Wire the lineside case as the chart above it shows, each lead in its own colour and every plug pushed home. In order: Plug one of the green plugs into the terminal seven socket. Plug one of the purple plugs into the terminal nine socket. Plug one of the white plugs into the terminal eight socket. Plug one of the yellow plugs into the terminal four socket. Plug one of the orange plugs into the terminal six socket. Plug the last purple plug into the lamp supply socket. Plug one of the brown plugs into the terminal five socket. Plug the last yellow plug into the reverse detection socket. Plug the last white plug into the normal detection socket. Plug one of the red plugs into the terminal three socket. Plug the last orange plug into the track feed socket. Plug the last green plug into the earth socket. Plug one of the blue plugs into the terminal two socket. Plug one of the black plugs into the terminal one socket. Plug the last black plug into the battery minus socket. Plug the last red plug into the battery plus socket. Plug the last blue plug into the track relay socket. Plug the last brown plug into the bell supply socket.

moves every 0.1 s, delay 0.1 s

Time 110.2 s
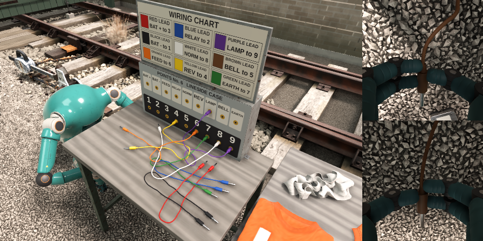C538 R358879531500600500584500445005t500488627i512508630m488511631e299801491 L394885586501600500417501444005t500512628i512492629m488489630e433807647

R497474507501485500500 L514464520500468500500
R498473506500485501500 L514464519501467500500e509486524
R497473505500485501500 L513466517501466500500
R498473504500484500500 L510468514500466500500
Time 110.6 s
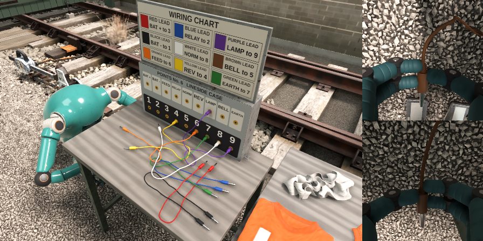C538 R357866534500600500594500466005t500488627i512508630m488511631e301796487 L401869595500600500454500411005t500512628i512492629m488489630e437802660

R499474504500484500500 L508470511500467500500
R499479503500488501500e509487493 L505476507501473500500
R500485501500492501500 L503483503501481500500
R500492500500496500500 L501491501500489500500
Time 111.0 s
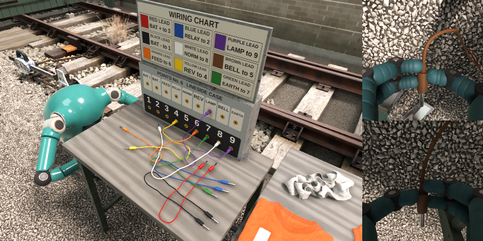C538 R357855536500600500599500488005t500488627i512508630m488511631e303790484 L404856600500600500500500400005t500512628i512492629m488489630e438798667

L500497501
hold
hold
hold
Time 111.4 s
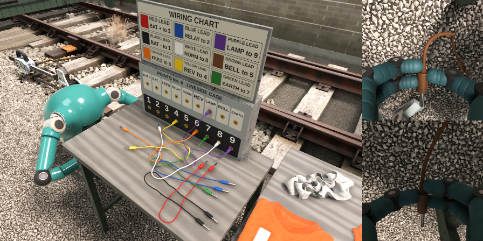C538 R357853536500600500600500491005t500488627i512508630m488511631e304789483 L405853600500600499510499400005t500512628i512492629m488489630e438798667

hold
hold
hold
hold
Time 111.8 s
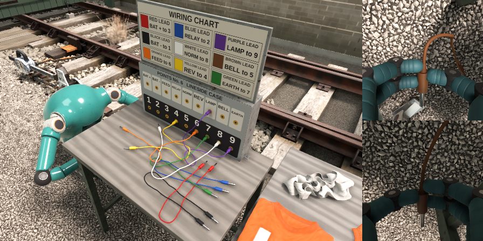C538 R357853536500600500600500491005t500488627i512508630m488511631e304789483 L405853600500600500509500400005t500512628i512492629m488489630e438798667

hold
hold
hold
hold
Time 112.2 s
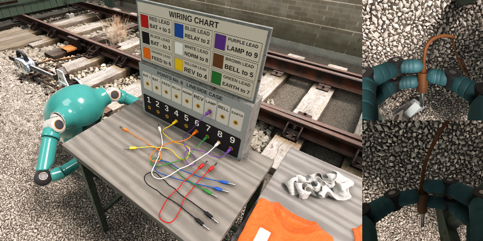C538 R357853536500600500600500491005t500488627i512508630m488511631e304789483 L405853600500600499509499400005t500512628i512492629m488489630e438798667

hold
hold
hold
hold
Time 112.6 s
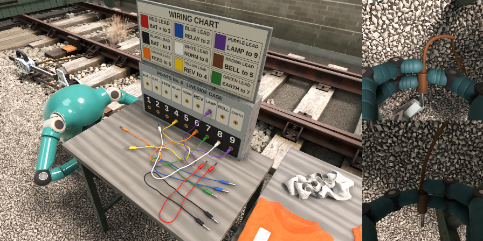C538 R357853536500600500600500491005t500488627i512508630m488511631e304789483 L405853600500600499509499400005t500512628i512492629m488489630e438798667

hold
hold
hold
hold
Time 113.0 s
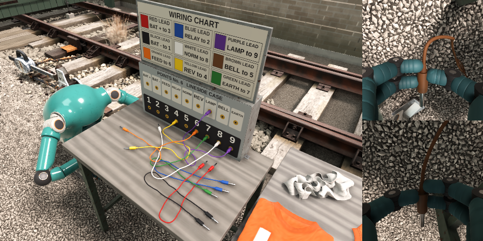C538 R357853536500600500600500491005t500488627i512508630m488511631e304789483 L405853600500600499509499400005t500512628i512492629m488489630e438798667

R500499500 L500499500
R500496500e498500501 L500496500e499498499
R500492500e496499503 L500493500e498496500
R500490501e496496503 L499490500e497494500
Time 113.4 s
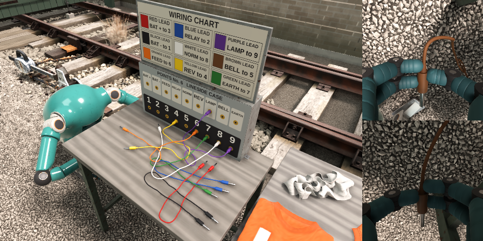C538 R357852536500600500600500491005t500488627i512508630m488511631e303789484 L405852600500600500509500400005t500512628i512492629m488489630e438797667

R500487500e497492503 L500486500e497491500
R499483500e497488503 L500483500e497487501
R500479500e496484503 L500479500e497483501
R500476500e496481503 L500476500e497480501
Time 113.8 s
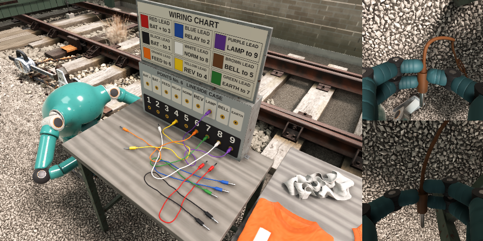C538 R357847536500600500600500491005t500488627i512508630m488511631e302785485 L404846600500600500509500400005t500512628i512492629m488489630e437794668

R500474500e497480503 L501475500e497478501
R500474500e497479504 L501475500500500499500e497477501
R500477500e496479504 L500476500e496477501
R501479500e496478504 L500478500e495477502
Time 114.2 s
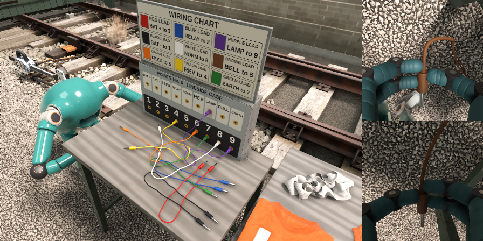C538 R357835536500600500600500491005t500488627i512508630m488511631e301777486 L405835600501600499509499400005t500512628i512492629m488489630e436784668

R501478500e496478504 L501479499e495476503
R500478500e495477505 L500479499e495476503
R500479499500500499500e495476505 L500479500e495475503
R500479500e495477504 L500479500e496475503
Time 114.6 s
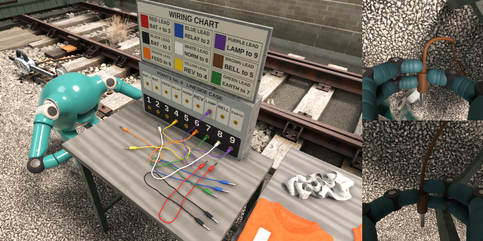C538 R357824536500600500600500491005t500488627i512508630m488511631e299764489 L405824600501600499509499400005t500512628i512492629m488489630e433771669

R500479500e497478504 L500478500e496476503
R500480500e497479505 L500480500e496477503
R500481500e497479505 L500481500e496477503
R500481500e497479505 L500481500e496477503
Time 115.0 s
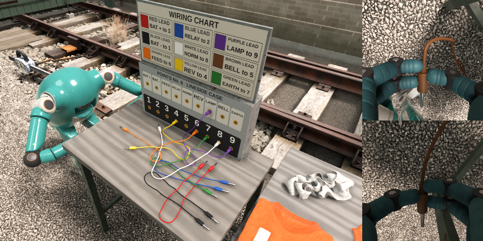C538 R357816536501600500600499491005t500488627i512508630m488511631e297756490 L405816600501600499509499400005t500512628i512492629m488489630e432763670

R500479500e498478504 L500480500e496477503
R500480500e498479504 L500480500e496477502
R500481500e497480504 L500481500e496478502
R500481500e498480504 L500481499e496478502
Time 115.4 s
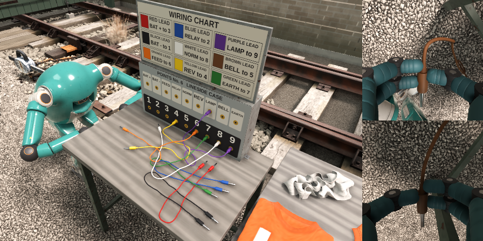C538 R357807536501600500600499491005t500488627i512508630m488511631e296747492 L405807600501600499509499400005t500512628i512492629m488489630e430752671

R500479500e498479503 L500480500e497478502
R500480500e498480503 L500480500e497478502
R500481500e498480503 L500481500e497478502
R500480500e499480503 L500480500e498478502
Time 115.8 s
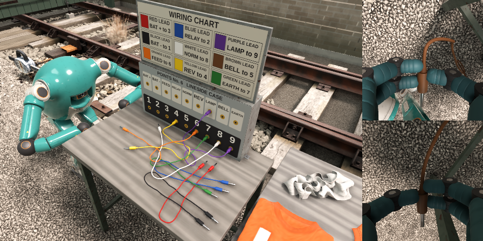C538 R357798536501600500600499491005t500488627i512508630m488511631e295738494 L405798600501600499509499400005t500512628i512492629m488489630e428743671

R500480500e499481503 L500480500e498479502
R500481500e499481503 L500480500e498479502
R500480500e499481503 L500480500e498479501
R500479500e499480502 L500479500e498479501
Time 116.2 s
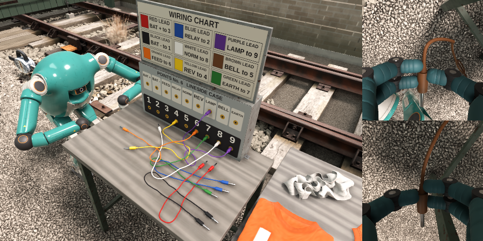C538 R357788536501600500600499491005t500488627i512508630m488511631e294727495 L405788600501600499509499400005t500512628i512492629m488489630e427731672

R500480500e499481502 L500480500e498480501
R500480500e499481502 L500480500e498480501
R500480499e499481502 L500480500e499479501
R500480499e499481502 L500480499e499479501
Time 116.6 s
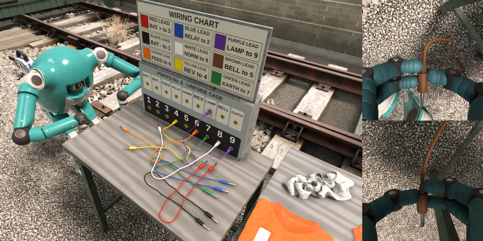C538 R357780536501600500600499491005t500488627i512508630m488511631e293720496 L405780600501600499509499400005t500512628i512492629m488489630e427724672

R500480500e500481502 L501480499e498479501
R500479500e500480502 L501479500e498478501
R500479500e499480503 L500479500e499478501
R500480500e499481503 L500481500e498478501
